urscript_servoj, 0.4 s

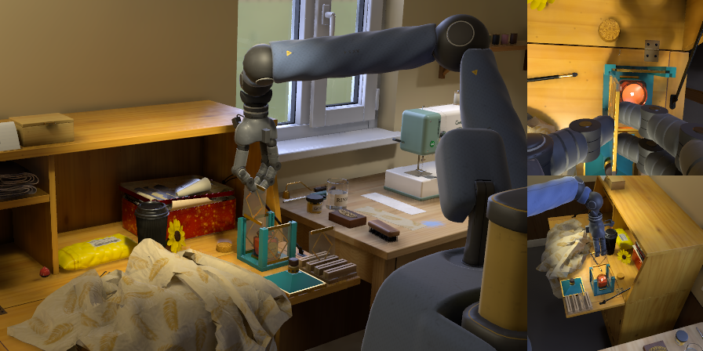R joints 148 3 -130 86 -66 54 -115, 765 38 216, 8 -7 -99, 13 -99 8, 0, tips 0 -10 176, 15 9 178, -15 10 177. Torso joints 286. Base. Camera -823 900 740, 84 -47 -27, -48 -88 3
servoj([2.5863, 0.0544, -2.2626, 1.4973, -1.1575, 0.9470, -2.0039])
rq_move(255)
set_thumb([0.000, -0.010, 0.176])
set_index([0.015, 0.009, 0.178])
set_middle([-0.015, 0.010, 0.177])
set_torso([0.286])
set_base([0.000, 0.000, 0.0000])

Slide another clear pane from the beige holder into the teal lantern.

servoj([2.5762, 0.0522, -2.2644, 1.4985, -1.1594, 0.9496, -1.9994])
set_thumb([0.000, 0.007, 0.167])
set_index([0.015, -0.005, 0.171])
set_middle([-0.015, -0.003, 0.171])
set_base([0.000, 0.000, -0.0001])
